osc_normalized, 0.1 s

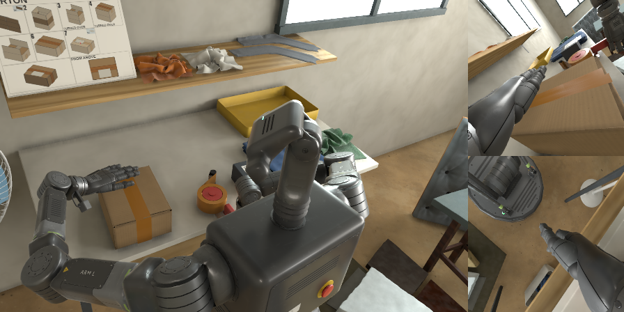R 306 -240 784, -3 -64 -77, 8 77 -64, 0, tips 64 96 80, 23 80 105, 5 84 111, -13 78 106, -32 68 92. L 584 120 913, 8 -41 -91, -18 89 -42, 30, tips 56 -104 74, 27 -143 97, 4 -153 102, -17 -142 101, -40 -123 85. Base. Camera -330 449 1805, 60 -53 -60, -60 -79 10

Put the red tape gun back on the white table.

[-0.003, 0.022, 0.006, 0.000, 0.000, 0.000, 1.00, 0.000, 0.000, 0.000, 0.000, 0.000, 0.000, 0.000, 0.000, 0.000, 0.000, 0.000, 0.000, 0.000, 0.000, 0.000, 0.000, 0.000, 0.000, 0.000, 0.000, 0.000, 0.38, 0.000, 0.000, 0.000, 0.000, 0.000, 0.000, 0.000, 0.000, 0.000, 0.000, 0.000, 0.000, 0.000, 0.000, 0.000, 0.000, 0.000, 0.000]
